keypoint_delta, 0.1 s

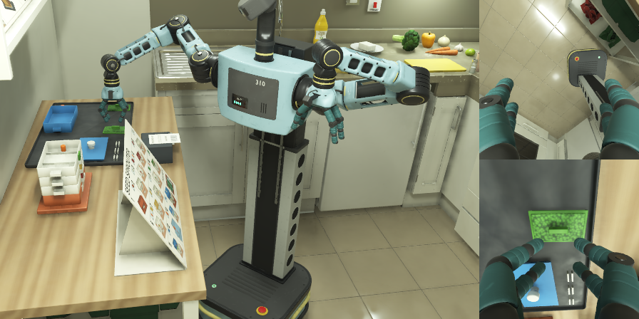R -473 856 1834, 1 99 -12, 100 0 6, 37, tips 19 -27 131, 19 27 131, -19 27 131, -19 -27 131. L 245 602 1261, 0 100 0, -79 0 62, 112, tips 19 66 131, 19 -66 131, -19 -66 131, -19 66 131. Base. Camera 927, 2 49 87, 100 -4 0

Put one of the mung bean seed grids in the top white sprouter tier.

R500508500496499500505499500i500500500m500500500r500500500 L500500500 B500500500
